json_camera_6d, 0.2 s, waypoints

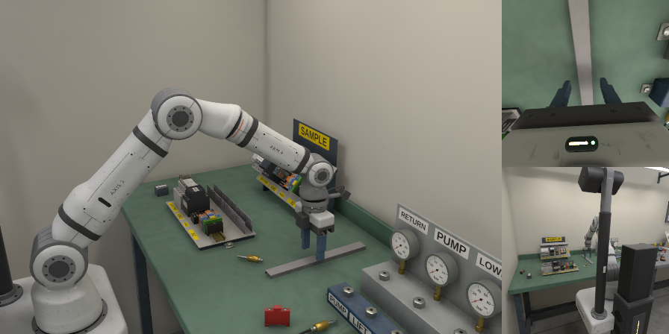R 161 215 1291, 2 93 37, 47 32 -82, 56. Base. Camera 1595, -1 -93 -37
{"arm": {"position": [0.161, 0.215, 1.291], "rotation": [0.884, -0.188, 0.428, 0.467, 0.321, -0.824], "gripper": 0.056}, "base": [0.000, 0.000, 0.000]}

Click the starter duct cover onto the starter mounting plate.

{"arm": {"position": [0.172, 0.231, 1.303], "rotation": [0.884, -0.189, 0.428, 0.467, 0.321, -0.824], "gripper": 0.056}, "base": [0.000, 0.000, 0.000]}
